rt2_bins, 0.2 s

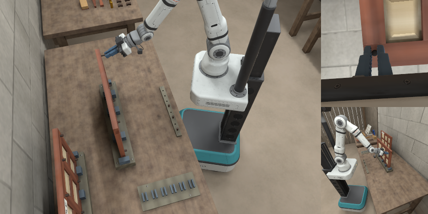R 610 138 312, 82 37 -43, -42 91 0, 9. Base. Camera 177 1111 1334, 9 -56 -82, -99 -16 0

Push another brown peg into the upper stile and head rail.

0 132 129 128 128 130 128 255 128 128 128
